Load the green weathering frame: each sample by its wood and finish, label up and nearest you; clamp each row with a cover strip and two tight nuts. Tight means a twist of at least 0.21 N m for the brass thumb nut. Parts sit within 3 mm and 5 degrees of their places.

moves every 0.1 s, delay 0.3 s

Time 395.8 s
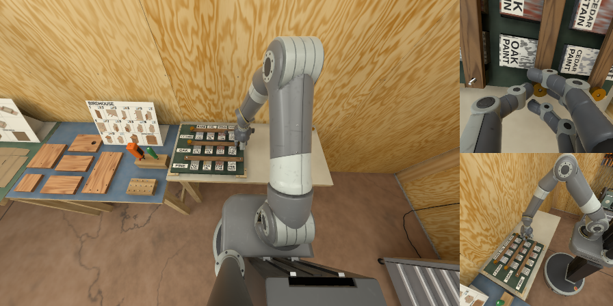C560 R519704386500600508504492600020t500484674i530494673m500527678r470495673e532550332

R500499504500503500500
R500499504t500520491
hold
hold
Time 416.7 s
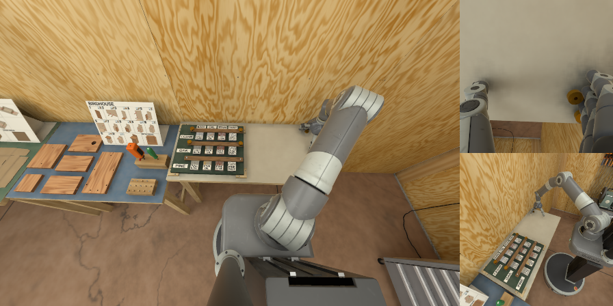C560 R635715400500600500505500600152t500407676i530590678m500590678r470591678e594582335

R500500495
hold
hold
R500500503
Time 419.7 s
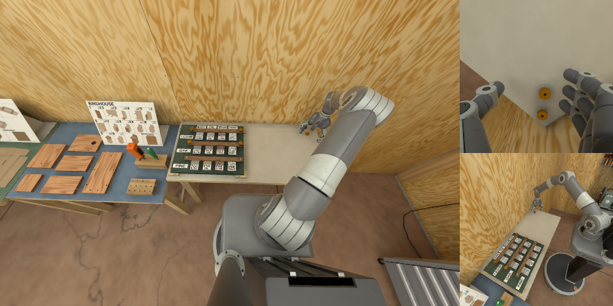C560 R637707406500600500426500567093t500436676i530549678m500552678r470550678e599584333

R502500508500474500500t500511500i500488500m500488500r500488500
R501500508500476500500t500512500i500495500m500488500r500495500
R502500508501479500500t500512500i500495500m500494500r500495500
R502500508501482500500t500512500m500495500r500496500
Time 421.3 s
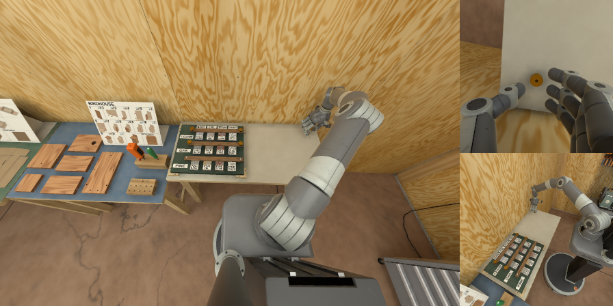C560 R639707414500600500400500490035t500470676i530528678m500528678r470528678e601594334

R499514500
R499511500
R500507500
R500504500
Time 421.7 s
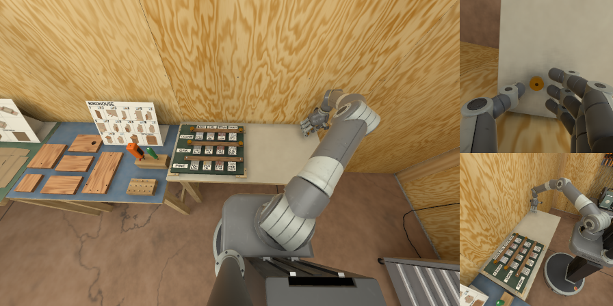C560 R639712414500600500400499490035t500470676i530528678m500528678r470528678e602598335

hold
R500500500
hold
hold
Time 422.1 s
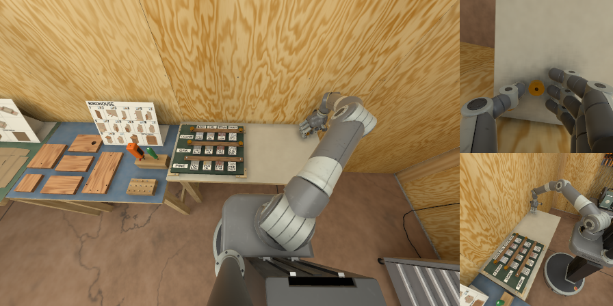C560 R639715414500600500400500490035t500470676i530528678m500528678r470528678e602599336

Rt500505500i500493500m500492500r500492500
Ri500490500m500490500r500490500
Rt500505500i500495500m500496500r500495500
Rt500505500i500496500m500495500r500495500
Rt500502499i500501500m500499499r500500499
Rt500505498i500499499m500496499r500498499
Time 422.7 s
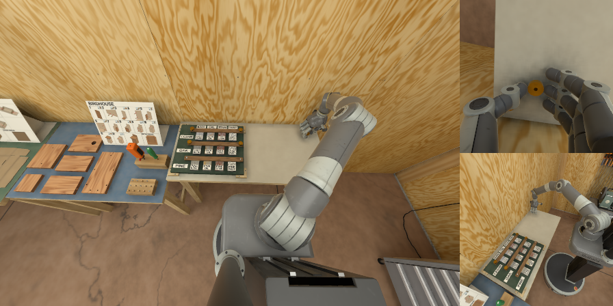C560 R639715414500600500400500490026t500474676i530520678m500522678r470521678e602599336

Rt500508497i500497499m500494498r500497499
Rt500509497
Rm500493498
Ri500498500m500492498r500498500
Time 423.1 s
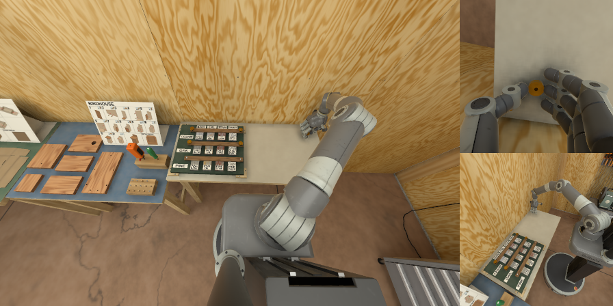C560 R639715414500600500400500490024t500476675i530519677m500523678r470518677e602599336

R500498500m500491497
R500494500
R500486500i500499500m500490497
R500478500
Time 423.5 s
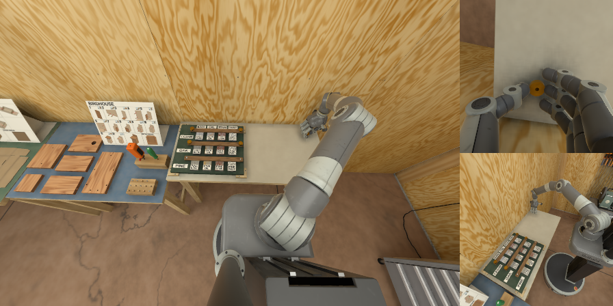C560 R639715414500600500400500490023t500477675i530517677m500523679r470516677e602599336

R497468499500499500500
R493460498500498500500e498470491
R481461495500496500500e496465489
R465472490499494500500
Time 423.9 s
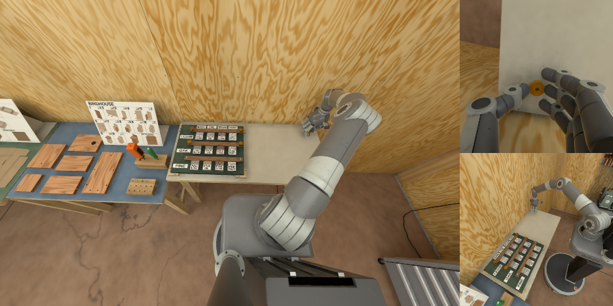C560 R638706414500600500401500489023t500477675i530516677m500523678r470516677e601592334

R453484488499492500500
R448493487500490500500
R448498486500488501500
R448499486499486501500
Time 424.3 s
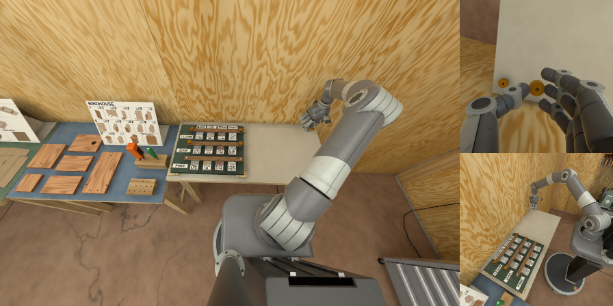C560 R625693411500600500402500481023t500477675i530516677m500523678r470516677e597575329

R447500487499485500500
R446500487499484500500
R448500486499484501500
R448499486500484501500
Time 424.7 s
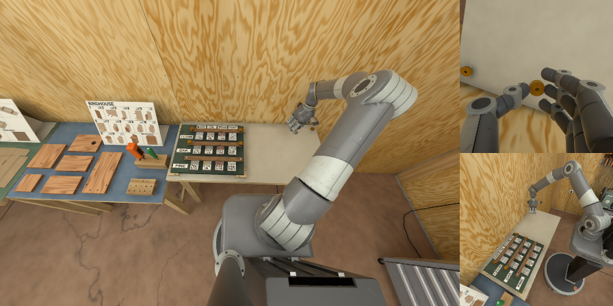C560 R601693405501600500408501461023t500477675i530516677m500523678r470516677e590564326

R448500486500484500500
R447500487500484500500
R448499487499484501500
R448499486499484501500
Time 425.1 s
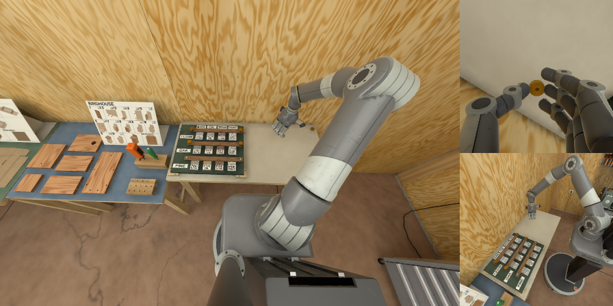C560 R578693399501600500420501439023t500477675i530516677m500523678r470516677e582557326

R448500486500484500500
R447500486500484500500
R447499486499484501500
R448500486499484501500e484498506
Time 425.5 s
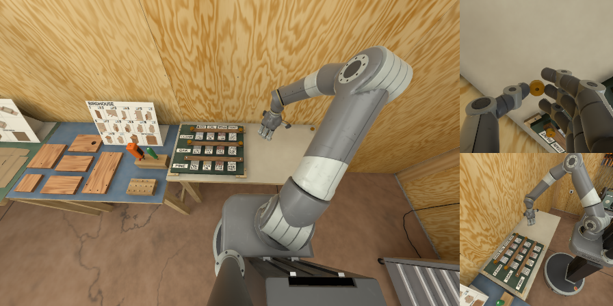C560 R555693394500600500438501422023t500477675i530516677m500523678r470516677e574553327

R448500486500484501500t500506499m500489497r500499500e482499507
R448500487500485500500e479499507
R447500486500484500500e478500508
R447500486500484501500e477501508
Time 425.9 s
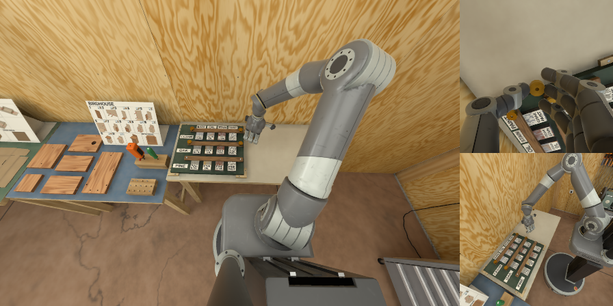C560 R532693388500600500459500409023t500477675i530516677m500523678r470516677e566552329

R448500486500484501500t500508498i500499500m500489497r500499500e477503508
R448500486500484500500e476504508
R448499487500484500500e475505509
R448499487500484500500i500499500m500487496e474506509
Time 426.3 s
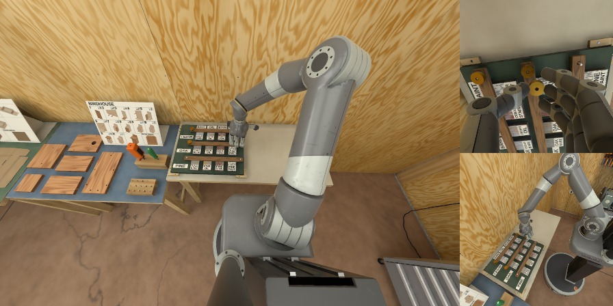C560 R508693382500600500482500402023t500477676i530516677m500523679r470515677e555552333

R449500486500484500500
R448500486500484501500
R447499486500484501500
R447499487500484500500
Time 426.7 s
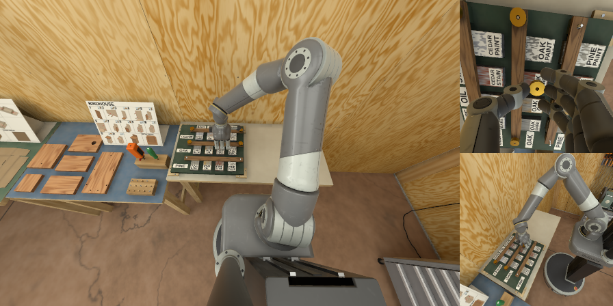C560 R485693376500600500507500400023t500477676i530515677m500523679r470514677e544555337

R448500486500485500500
R448500486500485501500
R449500487501486501500
R452502487501487500500
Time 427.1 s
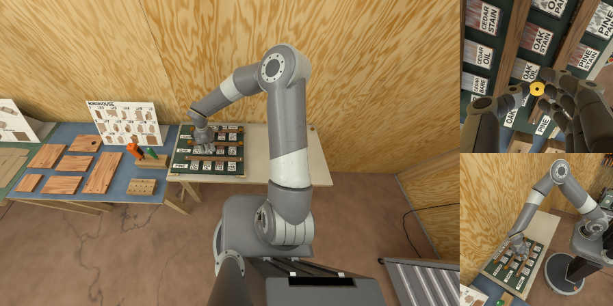C560 R462693371500600500531499405023t500477676i530514677m500523679r470514677e530559340

R458504489500489500500
R468508491500491501500
R480509495500493501500
R492509498500496501500
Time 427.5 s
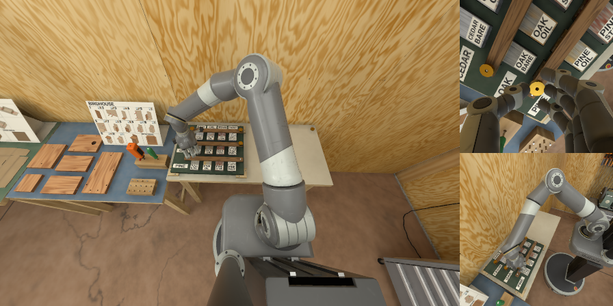C560 R439694365500600500551500414023t500477676i530514677m500523679r470514677e517566342

R499507500501498501500
hold
R500499499500499500500
R500499500
